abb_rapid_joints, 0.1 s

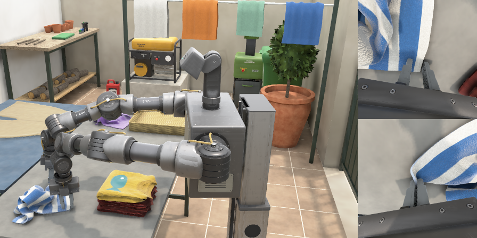R joints 92 5 -134 35 -56 33 -57, 724 -235 29, 11 1 -99, -17 98 -1, 3. L joints 90 -19 -123 38 -65 28 73, 609 -47 16, -1 -7 -100, -98 -17 2, 23. Torso joints 688. Base. Camera 215 1282 923, -4 -93 -37, -100 3 1
T_ROB_R: MoveAbsJ [92.2,4.7,-134.4,35.4,-56.0,32.5,-57.5], vmax, fine, tool0;
T_ROB_R: g_MoveTo 3.4;
T_ROB_L: MoveAbsJ [90.1,-18.8,-122.7,37.6,-65.1,27.8,72.8], vmax, fine, tool0;
T_ROB_L: g_MoveTo 23.2;
Set_torso [687.5];
Set_base [0.0,0.0,0.0];

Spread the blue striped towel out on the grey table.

T_ROB_R: MoveAbsJ [92.1,4.6,-134.6,35.0,-55.9,32.8,-57.6], vmax, fine, tool0;
T_ROB_R: g_MoveTo 0.0;
T_ROB_L: MoveAbsJ [89.8,-18.7,-122.7,37.7,-65.0,27.5,72.9], vmax, fine, tool0;
T_ROB_L: g_MoveTo 21.5;
Set_base [0.1,0.0,0.0];
